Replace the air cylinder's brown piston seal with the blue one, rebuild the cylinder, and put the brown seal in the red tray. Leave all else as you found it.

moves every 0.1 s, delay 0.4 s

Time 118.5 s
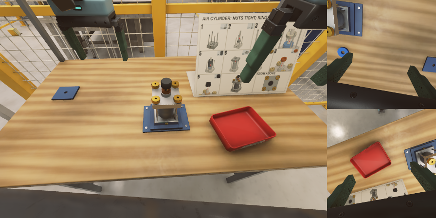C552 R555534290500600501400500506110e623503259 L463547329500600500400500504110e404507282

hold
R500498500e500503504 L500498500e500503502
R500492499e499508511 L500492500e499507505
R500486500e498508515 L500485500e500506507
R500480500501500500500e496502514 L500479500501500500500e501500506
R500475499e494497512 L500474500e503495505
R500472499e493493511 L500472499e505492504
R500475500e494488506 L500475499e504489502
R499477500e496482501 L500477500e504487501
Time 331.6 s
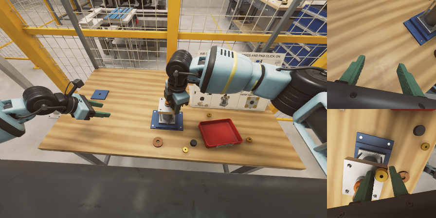C552 R518608331500600501537501407031e588552300 L438612333547577543567500426064e365563249

R500475500500491500500
R500467500500485500500
R502467501500478500511
R512475504500472500500
R525488508499467499500
R534506510499463500500
R537521511500460500500
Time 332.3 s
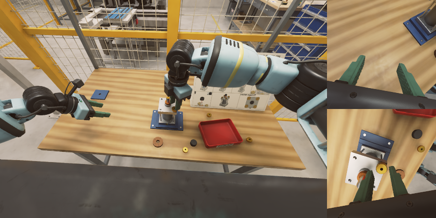C552 R518597331500600501553501415031e589545300 L438612333547577543567500426064e365563249

R537529510500458500500
R536530510500457500500
R536531510500457500500e523511489
R536532510500458500500e520510489
R536532511500461500500e518511489
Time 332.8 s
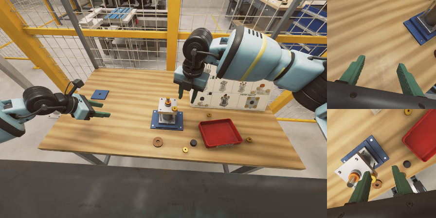C552 R533598336500600500595500468042e601548296 L438613333547577543567500426064e365563249

R535531511500465501500
R535532510500470500500
R533531509501475500500
R528526508501482500500
R521519506500488500500
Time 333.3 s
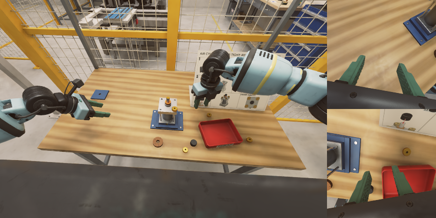C552 R553615342500600500590500544042e612554290 L438612333547577543567500426064e365563249

R511510503500494500500
hold
hold
hold
R500512500
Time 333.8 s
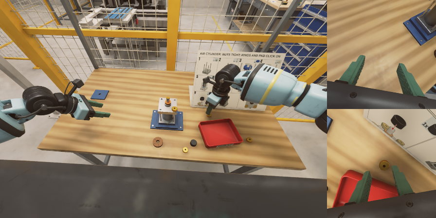C552 R568629346500600500568500573042e615559287 L438612333547577543567500426064e365563249

R500523500
R499525500
R499519500
R500511500
hold
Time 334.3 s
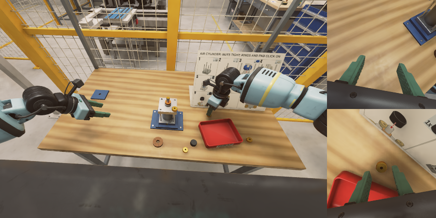C552 R569634346500600500568500573042e615562287 L438612333547577543567500426064e365563249

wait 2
R500500500500500500460
R500500500500500500460
R500500500500500500460
R500500500500500500473
hold
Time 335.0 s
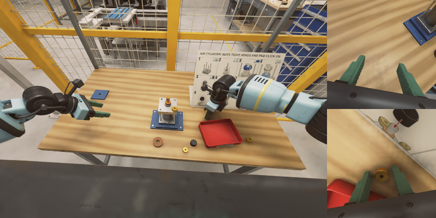C552 R569640346500600500568500573042e614564287 L438612333547577543567500426064e365563249

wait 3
R500489500500496500500
R499477500500491500500
R492467500500485500500
R484463500500478500500
R475462501500472500500
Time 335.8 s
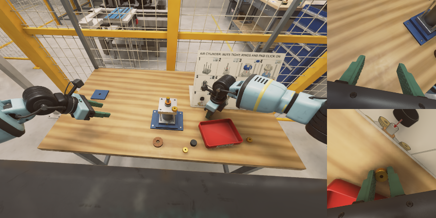C552 R569639346500600500567500574024e614563287 L438612333547577543567500426064e365563249

R467465501499467500500
R463469502499462500500
R462471502500458500500e476483515
R461472501500456500500e474483514
R460472501500454500500e471485513
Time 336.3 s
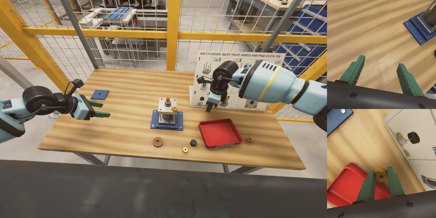C552 R560620346500600501533499594024e611555290 L438612333547577543567500426064e365563249

R459473502500453500500
R459474502500454500500
R458476501500455500500
R458476501500457500500
R457477502500460500500
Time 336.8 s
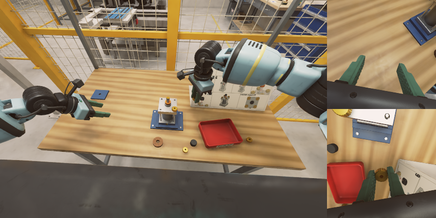C552 R538605347500600501452500588024e596546298 L438613333547577543567500426064e365563250

R457481502500464500500
R460495501500469500500
R468511501500475500500
R482524501500483501500
R495528500501489501500
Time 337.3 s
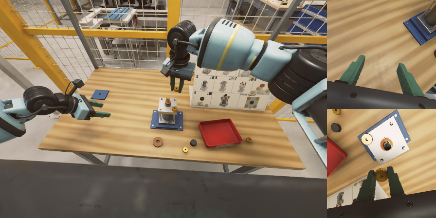C552 R515591348500600500403500525024e574540302 L438613333547577543567500426064e365564250

R501519500501494500500
hold
hold
hold
R500510499
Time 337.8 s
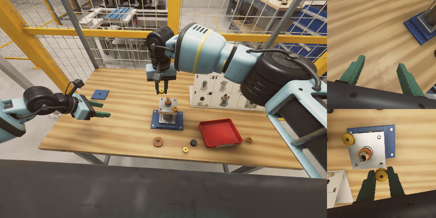C552 R503600348500600501401500489024e566546303 L438613333547577543567500426064e365564250

R500519499500498500500
R500518499500486500500
R499510500500474500500
R500505500500469500500
R500503500500470500500
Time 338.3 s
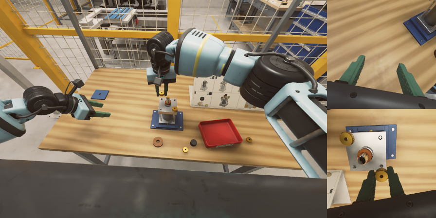C552 R503604348500600501401500488024e566548303 L438613333547577543567500426064e365564250

R500503500499480500500
hold
hold
hold
R500502500500522500500
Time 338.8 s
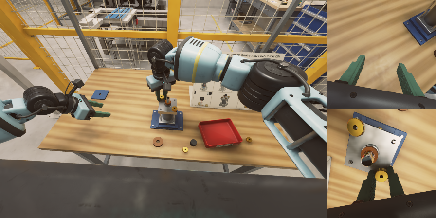C552 R503607348500600501416500445023e566549303 L438613333547577543567500426064e365564250

R500502500500546500500
R500502500500555500500
R500502500500555500500
R500502500500555500500
R500502500500556500500
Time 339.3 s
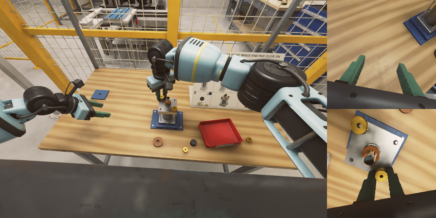C552 R503607348500600500407500463023e566549303 L438613333547577543567500426064e365564250

R500502500500556500500
R500501500500556500500
R500501500500556500500
R500501500500556500500
R500501500500555500500
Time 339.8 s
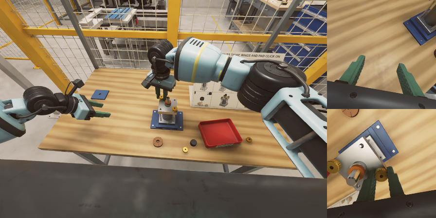C552 R503607348500600501421499562023e566550303 L438613333547577543567500426064e365564250

R500501500500555500500
R500501500500555500500
R500501500500555500500
R500501500500555500500
R500501500500555500500
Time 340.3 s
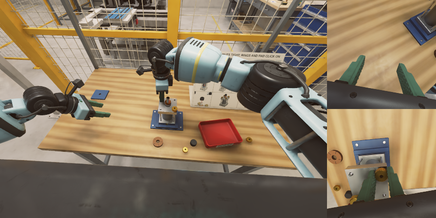C552 R503607348500600501515499599023e566550303 L438613333547577543567500426064e365564250

R500500500500554500500
R500500500500554500500
R500500500500555500500
R500500500500555500500
R500500500500555500500
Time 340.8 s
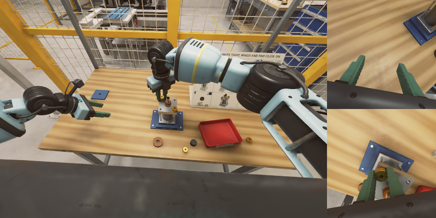C552 R503607348500600501593500536023e566551302 L438613333547577543567500426064e365564250

R500500500500555500500e500497501
R500500500500554500500
R500500500500554500500
R500500500500555500500
R500500500500551500500
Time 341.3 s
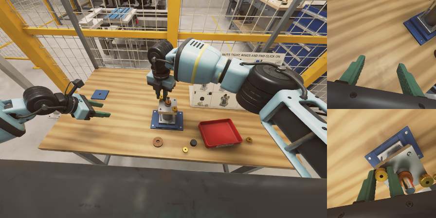C552 R503607348500600500578500438023e566551302 L438613333547577543567500426064e365563250

R500499500500531500500
R500499500500511500500
hold
hold
R500500500500477500510
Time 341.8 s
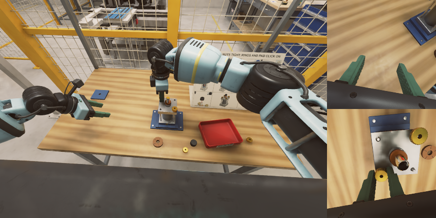C552 R503607347500600500493500400023e566551302 L438612333547577543567500426064e365563249

R500500500500453500506
R500500500500446500500
R500500500500446500500
R500500500500445500500
R500500500500445500500
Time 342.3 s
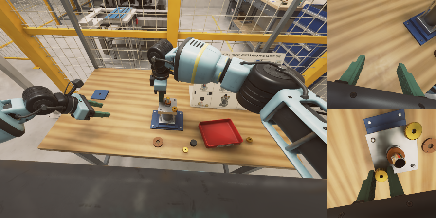C552 R503607348500600500513500401033e566551302 L438612333547577543567500426064e365563249

R500500500500445500500
R500500500500445500500
R500500500500445500500
R500500500500446500500
R500501500500446500500
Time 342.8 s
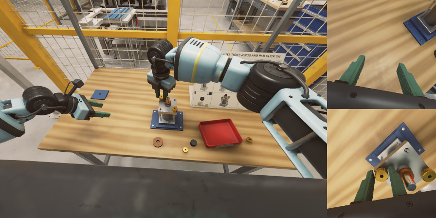C552 R503607348500600500592500461029e566550302 L438612333547577543567500426064e365563249

R500501500500445500500
R500500500500445500500
R500500500500445500500
R501500500500446500500
R501500500500446500500
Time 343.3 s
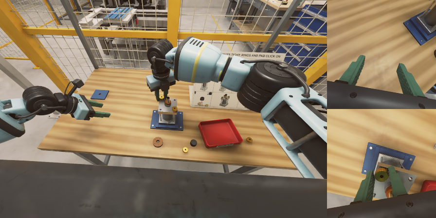C552 R503607348500600501580500560029e566550302 L438612333547577543567500426064e365563249

R500500500500445500500
R500500500499445500500
R500500500499446500500
R500500500500446500500
R500500500500445500500
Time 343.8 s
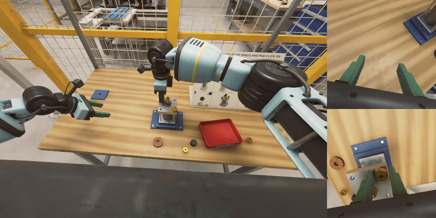C552 R503607348500600501488499599029e566549302 L438612333547577543567500426064e365563249

R500500500500445500500
R500500500500445500500
R500500500500445500500
R500500500500446500500
R500500500500450500487
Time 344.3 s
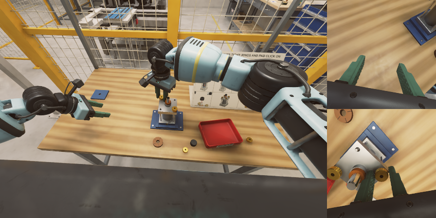C552 R503607348500600500408500539029e566549302 L438612333547577543567500426064e365563249

R500500500500470500500
R500500500500495500500
R500500500500523500500
R500500500500545500500
R500500500500553500490
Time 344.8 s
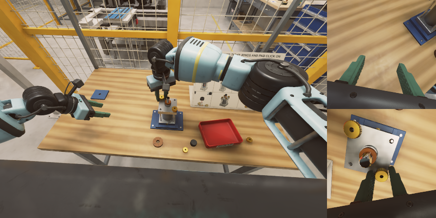C552 R503607347500600501416500446024e566549302 L438612333547577543567500426064e365563249

R500500500500554500500
R500500500500555500500
R500500500500555500500
R500500500500555500500
R500500500500555500500
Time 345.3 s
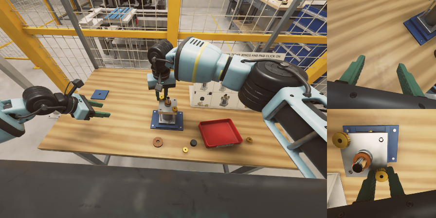C552 R503607347500600501400500506024e566549302 L438612333547577543567500426064e365563249

R500500500500554500500
R500500500500554500500
R500500500500555500500
R500500500500555500500
R500500500500555500500
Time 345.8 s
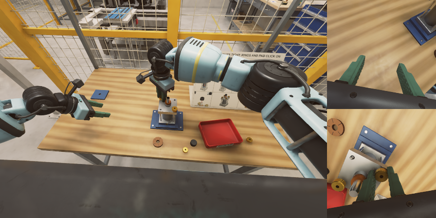C552 R503607347500600500456500590024e566550302 L438612333547577543567500426064e365563249

R500500500500555500500
R500500500500554500500
R500500500500554500500
R500500500500555500500
R500500500500555500500
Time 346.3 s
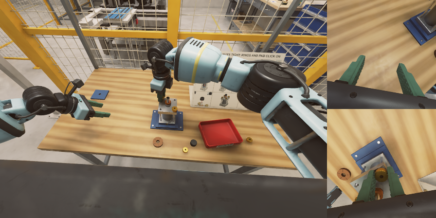C552 R503607348500600500556500583024e566550302 L438612333547577543567500426064e365563249

R500500500500555500500
R500500500500555500500
R500500500500555500500
R500500500500554500500
R500500500500554500500
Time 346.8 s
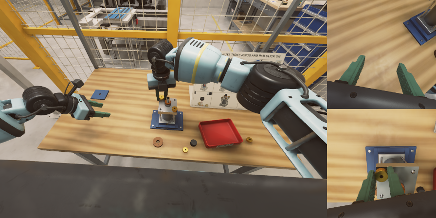C552 R503607348500600500600500494024e566551302 L438612333547577543567500426064e365563249

R500500500500555500500
R500500500500555500500
R500500500500551500500
R500500500500532500500
hold
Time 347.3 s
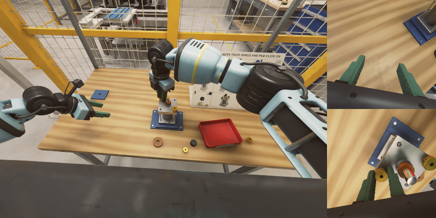C552 R503607347500600500545501410024e566552302 L438612333547577543567500426064e365563249

hold
hold
R500500500500477500510
R500500500500454500505
R500500500500446500500
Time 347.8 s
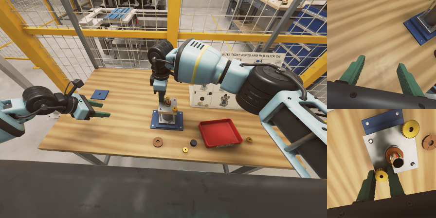C552 R503607347500600501486500401024e566552302 L438612333547577543567500426064e365563249

R500500500500445500500
R500500500500445500500
R500500500500445500500
R500500500500445500500
R500500500500446500500
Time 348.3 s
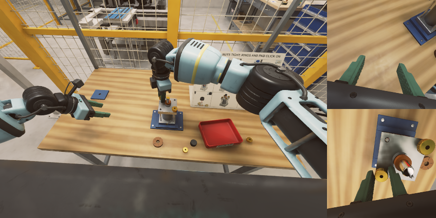C552 R503607347500600500550500413029e566551302 L438612333547577543567500426064e365563249

R500499500500446500500
R499499500500445500500
R499500500500445500500
R500500500500445500500
R500500500500445500500
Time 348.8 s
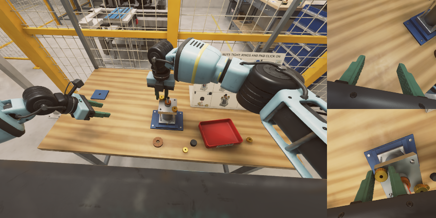C552 R504607347500600500600500500029e566551302 L438612333547577543567500426064e365563249

R500500500500446500500
R500500500500446500500
R500500500500445500500
R501500500499445500500
R501500500499446500500
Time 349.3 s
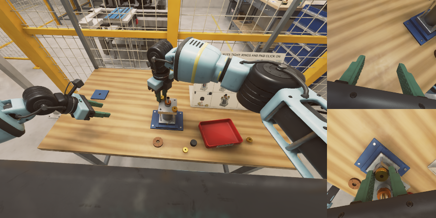C552 R503607347500600501550499587029e566550302 L438612333547577543567500426064e365563249

R500500500500446500500
R500500500500445500500
R500500500500445500500
R500500500500445500500
R500500500499445500500
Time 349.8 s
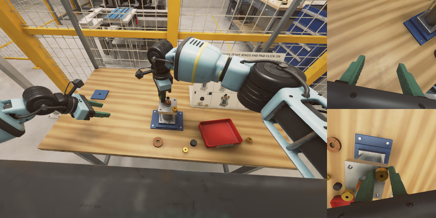C552 R503607347500600500450500587029e566549302 L438612333547577543567500426064e365563249

R500500500499446500500
R500500500500446500500
R500500500500449500487
R500500500500469500500
R500500500500495500500
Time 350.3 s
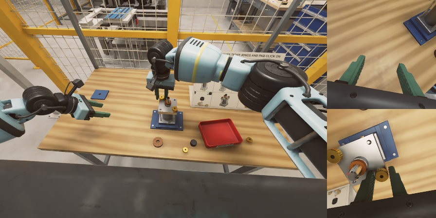C552 R503607347500600500400500500029e566549302 L438612333547577543567500426064e365563249

R500500500500523500500
R500500500500545500500
R500500500500554500490
R500500500500555500500
R500500500500554500500
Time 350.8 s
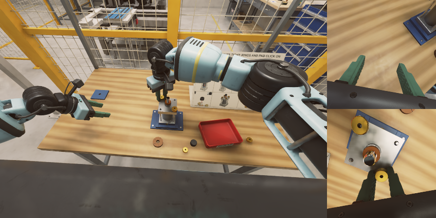C552 R503607347500600500413500451024e566549302 L438612333547577543567500426064e365563249

R500500500500554500500
R500500500500555500500
R500500500500555500500
R500500500500555500500
R500500500500555500500
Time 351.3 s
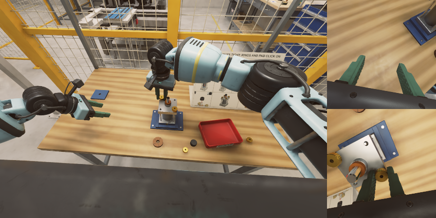C552 R503607347500600500412500548024e566550302 L438612333547577543567500426064e365563249

R500500500500554500500
R500500500500554500500
R500500500500555500500
R500500500500555499500
R500500500500555499500
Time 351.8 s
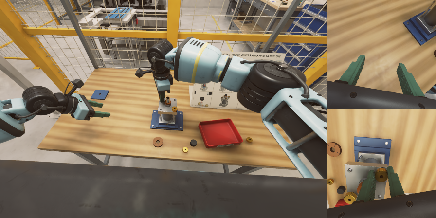C552 R503607347500600500498500600024e566550302 L438612333547577543567500426064e365563249

R500500500500555500500
R500500500500554500500
R500500500500554500500e500497500
R500500500500555500500
R500500500500555499500
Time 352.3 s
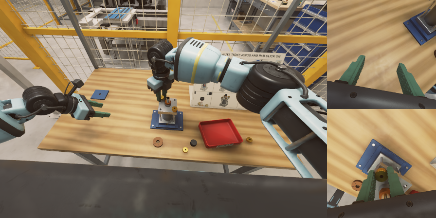C552 R503607348500600500586500551024e566551302 L438612333547577543567500426064e365563249

R500500500500555499500
R500500500500555500500
R500500500500555500500
R500500500500555499500
R500500500500554500500
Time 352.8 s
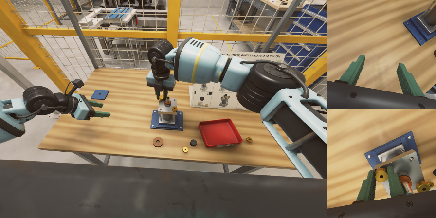C552 R503608348500600500588500452024e566550302 L438612333547577543567500426064e365563250

R500500500500551500500
R500500500500532500500
hold
hold
R500500500500500500500
